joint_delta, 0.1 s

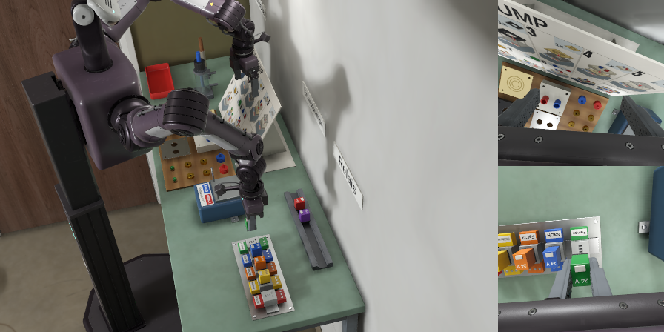R joints -11 131 -26 131 -39 13 -34, 284 -399 118, -8 3 -100, 27 96 0, 21. L joints 122 10 -114 84 -76 33 161, 512 25 267, 0 0 -100, 0 -100 0, 110. Torso joints 740. Base. Camera -224 -1525 1451, 31 67 -67, 88 -48 -7

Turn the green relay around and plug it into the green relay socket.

R494496502497501496499479 B500500500
